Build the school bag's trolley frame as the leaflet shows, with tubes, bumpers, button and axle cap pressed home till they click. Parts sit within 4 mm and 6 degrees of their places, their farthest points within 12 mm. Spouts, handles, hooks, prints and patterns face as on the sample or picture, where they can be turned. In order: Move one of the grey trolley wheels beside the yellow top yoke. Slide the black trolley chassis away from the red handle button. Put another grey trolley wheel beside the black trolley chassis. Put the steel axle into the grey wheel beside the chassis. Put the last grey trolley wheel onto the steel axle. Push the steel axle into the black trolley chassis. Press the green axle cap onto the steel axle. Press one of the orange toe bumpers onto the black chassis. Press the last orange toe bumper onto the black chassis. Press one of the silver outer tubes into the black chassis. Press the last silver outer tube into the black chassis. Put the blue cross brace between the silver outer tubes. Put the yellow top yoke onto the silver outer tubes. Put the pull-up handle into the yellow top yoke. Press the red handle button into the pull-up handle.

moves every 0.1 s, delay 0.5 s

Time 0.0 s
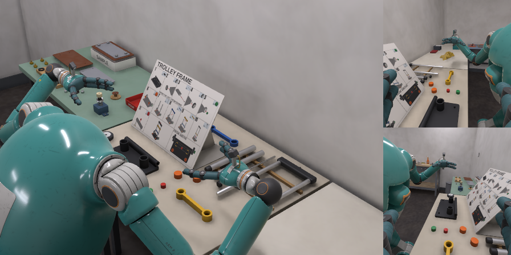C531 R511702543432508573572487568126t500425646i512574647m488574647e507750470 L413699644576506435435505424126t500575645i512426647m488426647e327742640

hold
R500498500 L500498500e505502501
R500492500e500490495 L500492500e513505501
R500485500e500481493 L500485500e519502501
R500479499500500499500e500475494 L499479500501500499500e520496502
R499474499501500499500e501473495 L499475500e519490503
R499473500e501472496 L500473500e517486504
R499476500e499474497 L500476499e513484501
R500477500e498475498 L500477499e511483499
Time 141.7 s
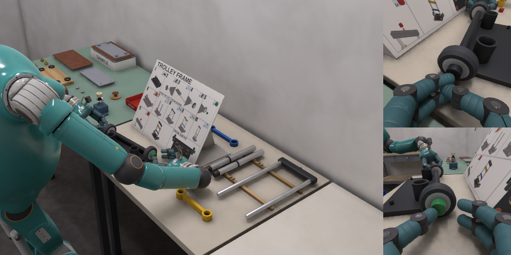C531 R472755622437514577577499563025t500479645i512521647m488521647e454710543 L410758677577553465459500409000t500500638i512502643m488502643e292725681

Rt500493503 Lt500508503i500494504
Rt500492503 Li500494504
R494500508t500491504 L506500494t500506502i500493504
R492500509t500490504 L508500492m500501500
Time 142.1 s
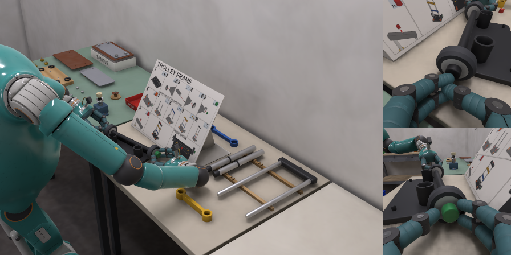C531 R470755624437514576577499564022t500482644i512521647m488521647e453711543 L411757676577553465459500409000t500502639i512501643m488500645e293726680

R490500511t500490504 L509500490
R488500513t500489504 L510500488t500498499i500496503m500504498
R487500514t500487505 L511500487t500485492i500506498m500514492
Rt500486505 Lt500474483i500515493m500522486
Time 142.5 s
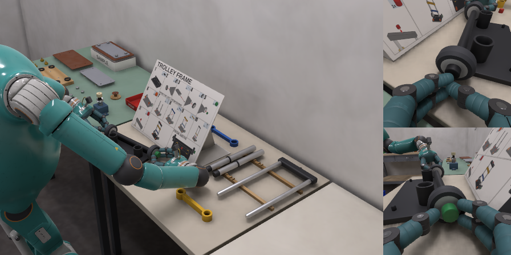C531 R470754624437514577577500563022t500482644i512521647m488521647e453711543 L411757676577553465459500409000t500508641i512500644m488495647e293725680

Rt500485505i500499500 Lt500475482i500517492m500522486
Rt500484506 Lt500484490i500512497m500514492
Rt500482506 Lt500492495i500507500m500508496
R488500513t500481506 L509498488t500498499i500502504m500503499
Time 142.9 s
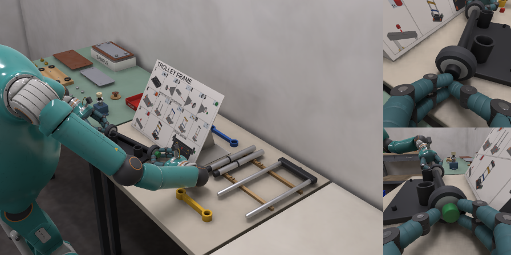C531 R470754624437515576577500563021t500483643i512522647m488521647e453711542 L411758676577554466460500409000t500509641i512499642m488498646e293726680

R492500509t500480506 L507498490t500503501i500497505m500498501
R497500504t500479506 L505498493t500509503i500493507m500494503
R500501500t500480505 L502499496t500509503i500493506m500493503
R502501496 L500500499i500494505
R502501492500500500500t500493502 L497500503500500500500i500497503
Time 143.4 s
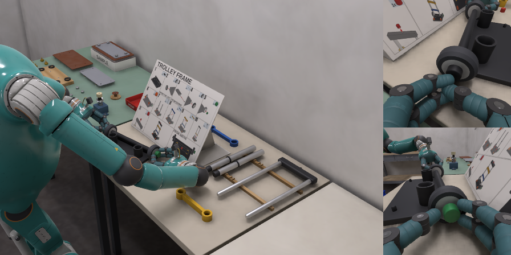C531 R470754624437515576577500563021t500483643i512521647m488521647e453711542 L411758676577554466460500408000t500502638i512500640m488503643e293726680

R502501488500498500500t500504500 L496501506t500489496i500509497m500508496
R498500485499497500500t500513497 L497501504t500475487i500521488m500519489
R493499486499496501500t500513497 Lt500470482i500526484m500524485
R494500491t500510497 Lt500479487i500518488m500518488
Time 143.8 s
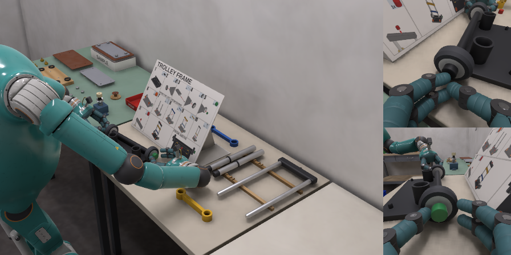C531 R471754623437514576577499564036t500468648i512521647m488521647e454711543 L411757676577553465459500409000t500510640i512495645m488498646e293726680

R497500497500499500500 Lt500487493i500512494m500512493
Lt500493496i500507496m500508496
Lt500499499i500502499m500503499
R501500501 Lt500515506i500491505m500491505
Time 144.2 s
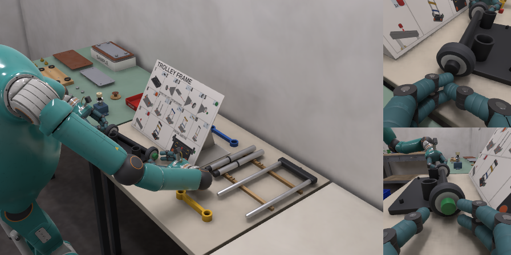C531 R471754618434515574575500566033t500471648i512521647m488521647e454710542 L410757677577553465459500409000t500502638i512501644m488502644e292725680

R502500507500498500500 Lt500514505
R502500512500496500500 Lt500513505i500492504
R498500514500496500500 Lt500508502i500497501m500497501
R494501511 Lt500504502
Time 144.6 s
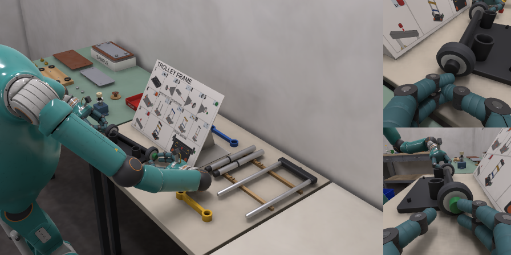C531 R470754616433514573574500568027t500477646i512521647m488521647e453710540 L410757677577553465459500409000t500501638i512501644m488502644e292725680

R495501506 Li500501499
Lt500500499i500506497m500506497
Ri500501500 Lt500485492i500516491m500516491
Lt500473484i500525485m500525485
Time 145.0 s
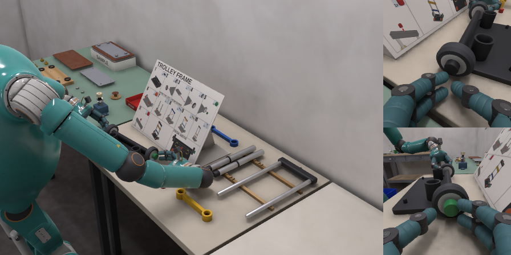C531 R470754620430514570571500570026t500477646i512521647m488521647e455710545 L410757677577553465459500409003t500514643i512493648m488494648e292725680

Lt500473484i500523486m500523486
Rt500505500i500496500m500495500 Lt500483490i500514491m500514491
Lt500491495i500508495m500508495
Rt500505500m500495500 Lt500497498i500503498m500503498
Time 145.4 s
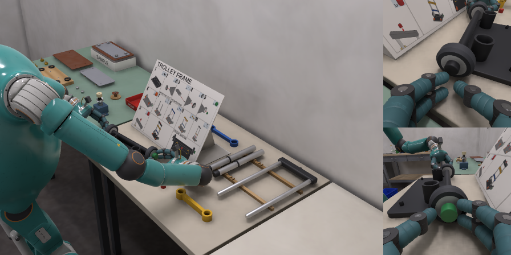C531 R469755622430514570570500571026t500477646i512521646m488521647e454710548 L410757677577553465459500409003t500516644i512496646m488497647e292725680

Rt500499500i500496500m500496500 Lt500503501i500499501m500499501
Rt500505498i500497499m500496498 Lt500508503i500495503m500495503
Rt500506498i500496499m500495498 Lt500511504i500492504m500492504
Rt500509497i500495498m500494498
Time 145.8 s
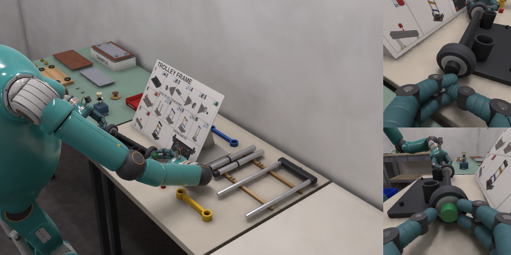C531 R468755622430514570570500571023t500479646i512520646m488519647e454710548 L410757677577553465459500409000t500506639i512505642m488505642e292725680

Rt500508497i500495498m500494498 Lt500503502i500498501m500498501
Rt500508497i500494498m500493498 Lt500486494i500511494m500511494
Rt500509497i500493498 Lt500473486i500521487m500521487
Rt500510496m500492497 Lt500472484i500522486m500522486
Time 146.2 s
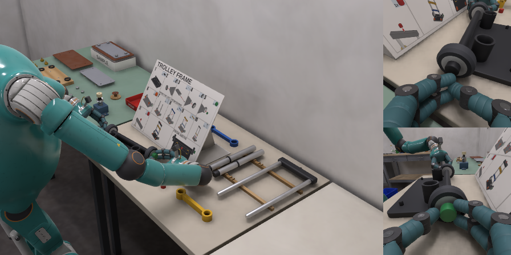C531 R468755622430514570570500571016t500483645i512516646m488515646e454710548 L410757677577553465459500409000t500511640i512502644m488502644e292725680

Rt500511496i500493498m500492497 Lt500480488i500516489m500516489
R502500498i500492498m500491497 Lt500488494i500511494m500511494
R503500497 Lt500495497i500506497m500506497
R504500496t500512495i500490497m500489496 Lt500501500i500501500m500501500
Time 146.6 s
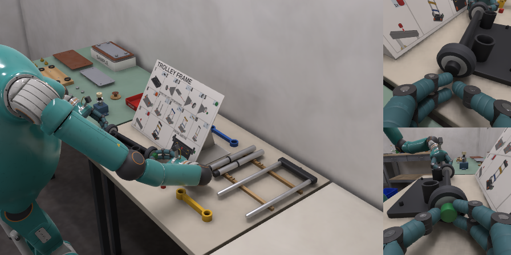C531 R468755622430514570570500571013t500484645i512515646m488514646e454710548 L410757677577553465459500409000t500511641i512502644m488502644e292725680

R505500495t500513494i500490496 Lt500506502i500497501m500497501
Rt500514494i500489496m500488496 Lt500511504i500492503m500492503
R503500498t500513495i500491497m500490496 Lt500511504i500492504m500492504
Rt500512495 Li500494503m500493503
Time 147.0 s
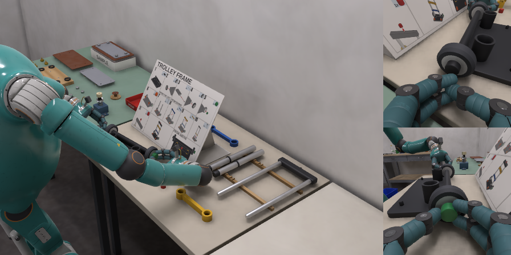C531 R469755622430514570570500571012t500485645i512515646m488514646e454710548 L410757677577553465459500409000t500506639i512505642m488505642e292725680

Ri500492497m500491496 Lt500494498i500505498m500505498
Rt500510496i500494498m500493497 Lt500478489i500517490m500517490
Rt500507498i500496499m500495499 Lt500469482i500524484m500524484
Rt500506498m500496499 L499499500t500477487i500518488m500518488
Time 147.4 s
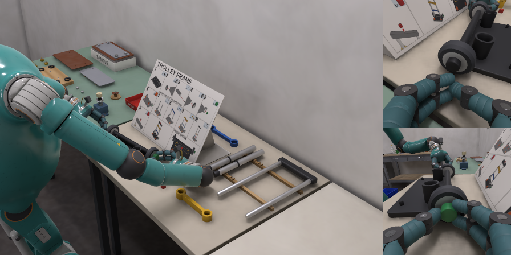C531 R470755621430514570570500571012t500485645i512514646m488513646e455710548 L410757677577553465459500409000t500513641i512500644m488500644e292725680

Rt500503499i500498499m500498499 L496495504t500486493i500512493m500512493
Rt500500499i500500499m500500499 L491489509t500495498i500506497m500506497
Rt500499500i500501500m500501500 L490478510t500501501i500501500m500501500
Rt500497500i500503500m500503500 L491467509t500506503i500497502m500497502
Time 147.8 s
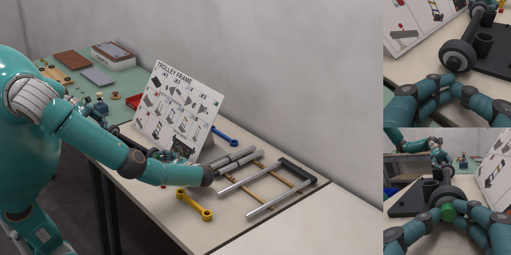C531 R470755620430514570571500571012t500485645i512515646m488514646e455709548 L410757677577553465459500409000t500509640i512503643m488504643e292725680

R504498496t500496500i500504500m500504500 L493466506t500512504i500493504m500493504
R511495489t500493500i500507500m500508500 L495472505t500512504i500492504m500492504
R515486486m500507500 L497483503m500493503
R514476486m500505500 Lt500496499i500503498m500503498
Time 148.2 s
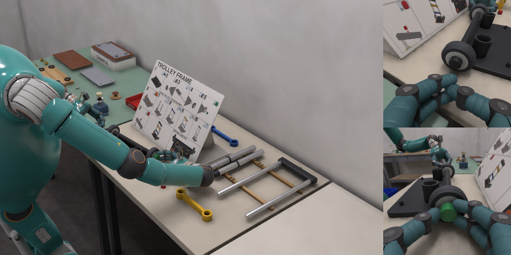C531 R470755620430514570570500571015t500483645i512516646m488515646e455709549 L407754679577553465459500409000t500506639i512504642m488504642e290724682

R511473488i500502501e508487480 L500499500t500480491i500516491m500516491
R509474490e507488482 Lt500469482i500524484m500525484
R506482495e504493489 Lt500476486i500519488m500519488
Lt500486492i500512493m500512493
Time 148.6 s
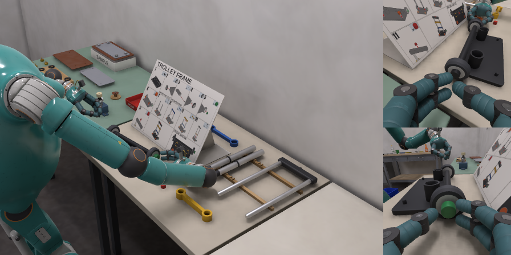C531 R473753617430514570570500571025t500478645i512520646m488520646e456708549 L404741682577553465459500409002t500517643i512498646m488498646e286719687

R500499500 Lt500495498i500506497m500506497
Lt500501500i500501499m500501499
Lt500506502i500497501m500497501
Lt500511504i500493504m500492504
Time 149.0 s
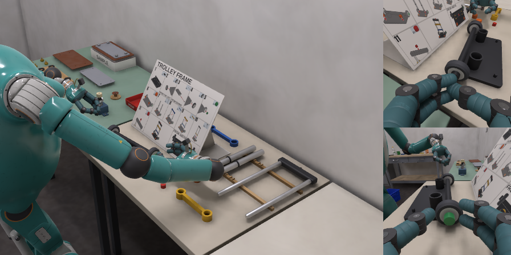C531 R478741613430514570570500571031t500476645i512524647m488523647e459703541 L404740682577553465459500409000t500506638i512505642m488505642e286718687

Lt500512504i500492504m500492504
hold
Lt500499500i500501499m500501499
Lt500482492i500514492m500514492
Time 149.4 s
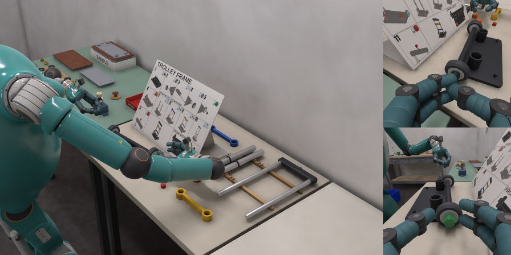C531 R478741612430514570570500571031t500476645i512524647m488523647e459703540 L404740682577553465459500409000t500508639i512504643m488504643e286718687

Lt500470484i500523485m500523485
Lt500473485i500521487m500521487
Lt500484492i500513493m500513493
Lt500493496i500507496m500507496
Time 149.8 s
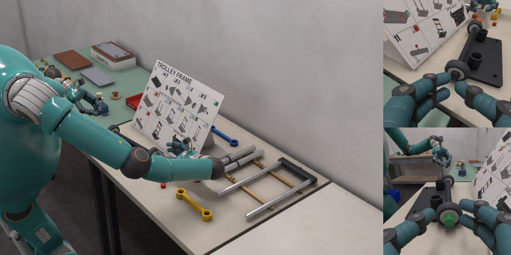C531 R478741612430514570570500571031t500476645i512524647m488523647e459703540 L404740682577553465459500409005t500519643i512496646m488497646e286718687

Lt500499499i500503499m500502499
Rt500496500i500503500m500503500 L500499501t500504502i500498501m500498501
R502499499497500497500t500495500i500505500m500505500 L501490507500496501500t500510504i500494503m500494503
R503498497493500493500 L501478515500492501500t500511504i500492504m500492504
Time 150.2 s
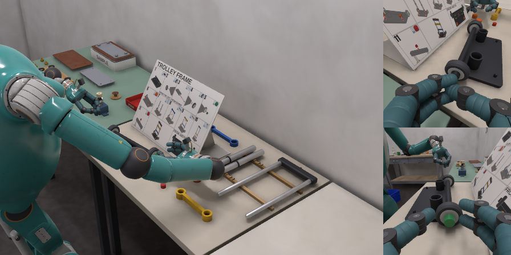C531 R478741613430514570570500571031t500476645i512524647m488523647e459703540 L404740682577553465459500409000t500506639i512505642m488505642e286718687

R503497495490501490500 L501469522500488501500
R504497494488501489500 L501464527499485502500t500503501i500498501m500498501e504494509
R505496494488501488500 L502461529499484503500t500491497i500507496m500507496e508493512
R505496495488501487500 L502460529500484503500t500484494i500512493m500512493
R505497495487501487500 L502460529500484502500t500487495i500510495m500510495
R504497495487500488500 L502461529500484502500t500493497
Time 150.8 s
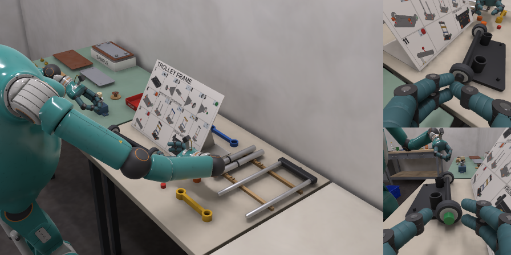C531 R479740612430521569570500571039t500472645i512527647m488527647e460701537 L405735686579554470465500406000t500514642i512500645m488500645e286717689

R504495495488500488500 L503460529500484502500t500499500i500501500m500501500
R505496495487501488500e506476490 L503460529499484502500t500505503i500497502m500496502
R505497495487501487500 L503460529499484502500t500508503i500495503m500495503
R504496496487501487500 L503461529500484502500
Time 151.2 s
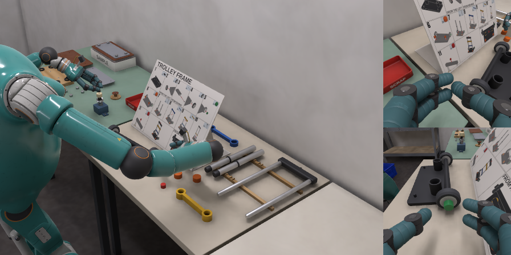C531 R481739610437546563571500570041t500471645i512528647m488528647e462693527 L405718699582557489488498401000t500511641i512502643m488502643e289713694

R504496496487501488500 L503460529500484503500t500502501i500498501m500499501
R503497495487500488500 L503461529499484503500t500493497i500505497m500505497
R504497496487500488500 L503461529500484502500t500487495i500510495m500510495
R504497496487500488500 L503462528500485502500m500509495
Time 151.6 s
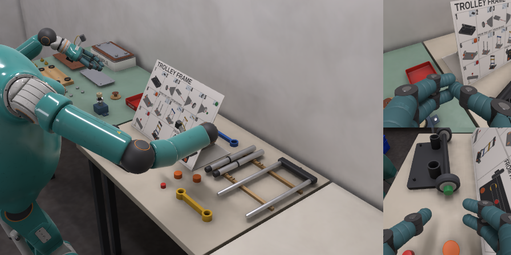C531 R482739607448568552572501570041t500471645i512528647m488528647e465684523 L406701712580559509512498401000t500511642i512502644m488502644e297707703

R503497496487500487500 L502467524500487502500t500494499i500505498m500505498
R503497496488501487500 L502475518500490502500t500501501i500499500m500499500
R503497496488501488500 L501487510500494501500t500506503i500496502m500496502
R503497496488501488500 L500496504t500505502i500496502
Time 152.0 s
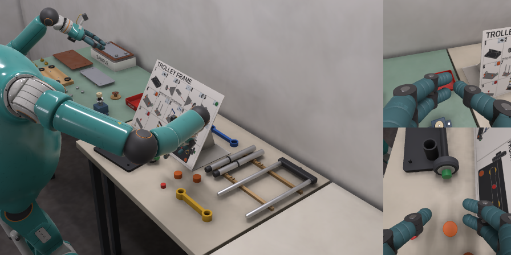C531 R484738605464585537573501569041t500471645i512529647m488528647e467676522 L407683726573562527536498407000t500515643i512499645m488499645e308696713

R503497498489500490500
R502498498492500492500 L500500500t500496499i500502499m500502499
R501499499495500496500 Lt500490496i500507496m500507496
Lt500488495i500509495m500509495
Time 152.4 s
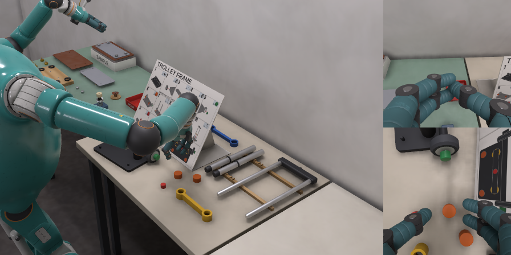C531 R486737603481596520573500568041t500471645i512529647m488528647e469670524 L408669737565564541554500416000t500511642i512503644m488502644e317684719

R500500499500500500500
Lt500497499i500502499m500502499
R500500500 Lt500504502i500497502m500497502
R500502500 Lt500505502i500496502m500496502
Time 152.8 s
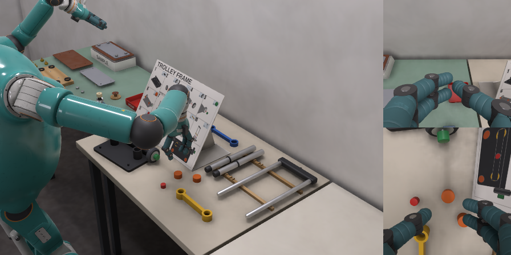C531 R488736601497600504574500568041t500471645i512529647m488528647e471668528 L408668738564565542555500417000t500515644i512499645m488500645e318683719

R500512501
R499524501 Lt500501500i500499500m500499500
R499532501 Lt500493498i500505498m500505498
R499535502e499514506 Lt500488494i500509495m500509495
